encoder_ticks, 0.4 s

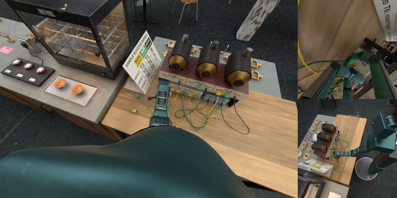R joints -10 27 60 0 -87 11, 608 77 45, 63 -2 -78, 78 -1 63, 31, tips 0 30 106, 18 10 150, -18 10 151. Torso joints 834. Base. Head 19 60. Camera 93 22 852, 47 16 -87, 33 -94 0
1931,2353,2728,2047,1053,2177,31,0,30,106,18,10,150,-18,10,151,834,0,0,2048,2266,2734

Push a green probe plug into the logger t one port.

1934,2370,2697,2047,1067,2172,16,0,30,105,2,1,142,-2,1,142,834,0,0,2048,2266,2734
